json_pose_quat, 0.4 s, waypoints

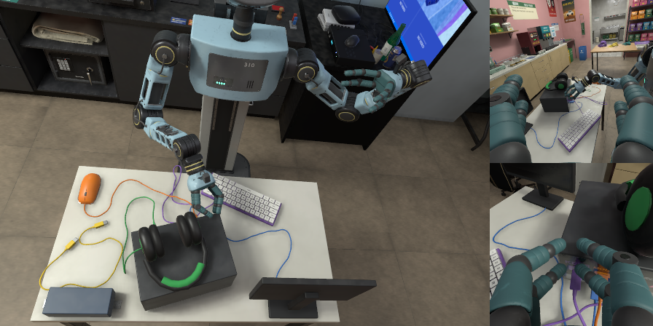R 537 -52 142, 74 42 -52, 49 -87 0, 12, tips 18 -14 131, 19 14 131, -19 12 131, -19 -14 131. L 290 341 485, 40 -91 -7, -91 -39 -15, 112, tips 19 66 131, 19 -66 131, -19 -66 131, -19 66 131. Base. Camera 982 -115 1084, -56 15 -82, 2 99 17
{"right": {"position": [0.537, -0.052, 0.142], "rotation": [0.127, -0.843, -0.222, -0.473], "gripper": 0.012, "thumb": [0.018, -0.014, 0.131], "index": [0.019, 0.014, 0.131], "middle": [-0.019, 0.012, 0.131], "ring": [-0.019, -0.014, 0.131]}, "left": {"position": [0.290, 0.341, 0.485], "rotation": [0.331, 0.580, -0.445, 0.596], "gripper": 0.112, "thumb": [0.019, 0.066, 0.131], "index": [0.019, -0.066, 0.131], "middle": [-0.019, -0.066, 0.131], "ring": [-0.019, 0.066, 0.131]}, "base": [0.000, 0.000, 0.000]}

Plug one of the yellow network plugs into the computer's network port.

{"right": {"position": [0.546, -0.047, 0.142], "rotation": [0.132, -0.836, -0.225, -0.483], "gripper": 0.011, "thumb": [0.019, -0.014, 0.131], "index": [0.019, 0.013, 0.131], "middle": [-0.019, 0.027, 0.136]}, "left": {"position": [0.293, 0.344, 0.484], "rotation": [0.331, 0.581, -0.445, 0.596]}}
